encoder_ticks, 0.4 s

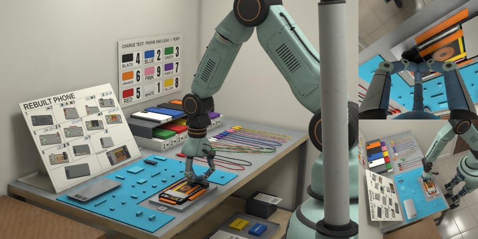R joints 5 28 118 1 27 -37, 414 -40 25, 0 0 -100, 86 51 0, 0, tips 0 -9 133, 7 4 133, -6 4 133. Torso joints 290. Base. Camera -320 1192 614, 53 -81 -26, -84 -55 1
2108,2370,3391,2064,2352,1623,0,0,-9,133,7,4,133,-6,4,133,290,0,0,2048

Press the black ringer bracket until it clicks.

2108,2376,3390,2064,2347,1623,0,0,-5,132,2,2,131,-1,1,130,290,0,0,2048
